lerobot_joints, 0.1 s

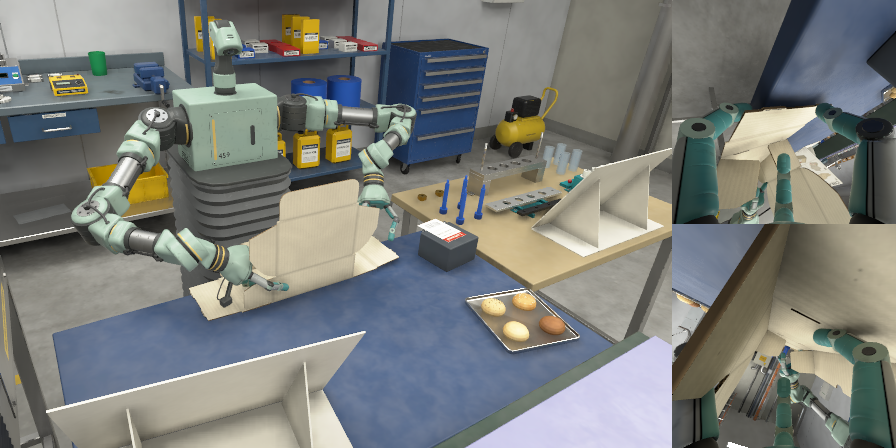R joints 63 41 -65 84 -80 67 12, 561 -86 48, 7 86 -51, -100 9 2, 78, tips 0 -48 147, 39 23 146, -41 24 147. L joints 82 71 -95 129 -142 55 110, 491 254 35, 58 -33 -74, 58 81 9, 81, tips 0 48 147, 42 -24 147, -42 -24 147. Torso joints 296. Base. Camera 1528 -531 764, -75 47 -47, 51 86 4
{"right_j1.pos": 63.0, "right_j2.pos": 41.4, "right_j3.pos": -64.8, "right_j4.pos": 84.3, "right_j5.pos": -79.6, "right_j6.pos": 67.0, "right_j7.pos": 11.8, "right_grip.pos": 55, "right_thumb_x.pos": 0.0, "right_thumb_y.pos": -48.0, "right_thumb_z.pos": 146.5, "right_index_x.pos": 39.4, "right_index_y.pos": 22.7, "right_index_z.pos": 146.1, "right_middle_x.pos": -41.5, "right_middle_y.pos": 23.8, "right_middle_z.pos": 146.5, "left_j1.pos": 82.0, "left_j2.pos": 70.8, "left_j3.pos": -95.4, "left_j4.pos": 129.4, "left_j5.pos": -142.1, "left_j6.pos": 54.8, "left_j7.pos": 109.7, "left_grip.pos": 57, "left_thumb_x.pos": 0.0, "left_thumb_y.pos": 48.4, "left_thumb_z.pos": 146.9, "left_index_x.pos": 41.8, "left_index_y.pos": -23.9, "left_index_z.pos": 146.8, "left_middle_x.pos": -41.6, "left_middle_y.pos": -24.4, "left_middle_z.pos": 146.7, "t1.pos": 296.0, "forward.pos": 0.0, "left.pos": 0.0, "turn_left.pos": 0.0}

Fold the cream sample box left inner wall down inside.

{"right_j1.pos": 61.0, "right_j2.pos": 41.3, "right_j3.pos": -64.8, "right_j4.pos": 84.0, "right_j5.pos": -79.5, "right_j6.pos": 65.7, "right_j7.pos": 10.1, "right_grip.pos": 75, "right_thumb_x.pos": 0.0, "right_thumb_y.pos": -42.4, "right_thumb_z.pos": 146.7, "right_index_x.pos": 86.4, "right_index_y.pos": 32.4, "right_index_z.pos": 136.3, "right_middle_x.pos": -41.5, "right_middle_y.pos": 23.9, "right_middle_z.pos": 146.5, "left_j1.pos": 86.9, "left_j2.pos": 69.3, "left_j3.pos": -95.6, "left_j4.pos": 132.0, "left_j5.pos": -146.0, "left_j6.pos": 64.8, "left_j7.pos": 117.2, "left_grip.pos": 57, "left_thumb_x.pos": 0.0, "left_thumb_y.pos": 48.1, "left_thumb_z.pos": 147.1, "left_index_x.pos": 41.2, "left_index_y.pos": -24.5, "left_index_z.pos": 147.1, "left_middle_x.pos": -41.8, "left_middle_y.pos": -25.0, "left_middle_z.pos": 146.7, "t1.pos": 295.0, "forward.pos": 0.0, "left.pos": 0.0, "turn_left.pos": 0.0}
